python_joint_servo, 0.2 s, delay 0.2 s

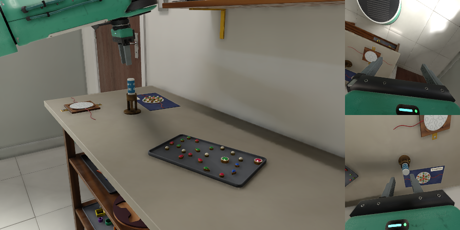R joints 105 20 -99 83 -82 87 -99, 659 -55 1012, 10 -4 -99, 33 94 -1, 42. L joints 151 72 -128 120 114 -100 44, 427 391 1111, 0 0 -100, 0 100 0, 110. Torso joints 573. Base. Camera -57 -948 1174, 70 64 -32, 67 -74 0
right.servo_j([1.832, 0.340, -1.728, 1.444, -1.432, 1.523, -1.720])
right.gripper.move(0.042)
left.servo_j([2.630, 1.262, -2.228, 2.086, 1.996, -1.752, 0.763])
left.gripper.move(0.110)
torso.move(0.573)
base.move(0.000, 0.000, 0.000)

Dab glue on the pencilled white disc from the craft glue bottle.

right.servo_j([1.801, 0.292, -1.797, 1.383, -1.499, 1.457, -1.570])
left.servo_j([2.632, 1.261, -2.227, 2.085, 1.999, -1.754, 0.763])
torso.move(0.572)
